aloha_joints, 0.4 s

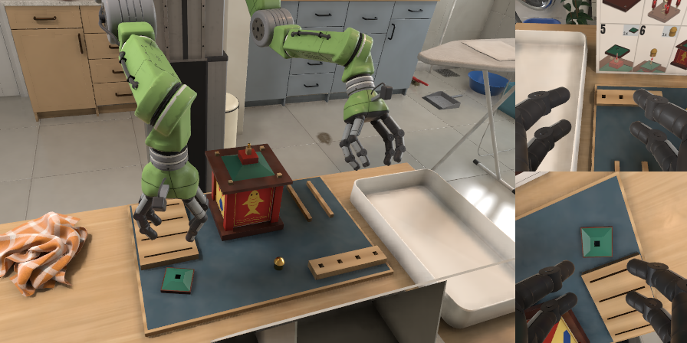R joints -4 22 43 24 145 108 -101, 614 -159 146, 0 0 -100, -34 -94 0, 50, tips 18 -33 146, 18 33 147, -18 33 147, -18 -33 146. L joints 14 -27 56 75 31 -71 94, 588 279 215, 72 0 -70, 0 -100 0, 61, tips 18 38 146, 18 -38 146, -18 -39 146, -18 39 146. Torso joints 843. Base. Camera 1163 -233 679, -75 31 -59, 33 94 8
[0.243, -0.475, 0.980, 1.314, 0.541, -1.231, 1.641, 0.48, 0.018, 0.038, 0.146, 0.018, -0.038, 0.146, -0.018, -0.039, 0.146, -0.018, 0.039, 0.146, -0.071, 0.389, 0.750, 0.421, 2.536, 1.892, -1.756, 0.40, 0.018, -0.033, 0.146, 0.018, 0.033, 0.147, -0.018, 0.033, 0.147, -0.018, -0.033, 0.146, 0.843, 0.000, 0.000, 0.000]

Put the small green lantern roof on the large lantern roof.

[0.248, -0.506, 0.990, 1.344, 0.547, -1.235, 1.638, 0.48, 0.018, 0.039, 0.146, 0.018, -0.039, 0.146, -0.018, -0.039, 0.146, -0.018, 0.039, 0.146, -0.072, 0.340, 0.798, 0.443, 2.524, 1.915, -1.766, 0.40, 0.018, -0.033, 0.146, 0.018, 0.034, 0.146, -0.018, 0.033, 0.146, -0.018, -0.034, 0.146, 0.843, 0.015, 0.000, 0.001]
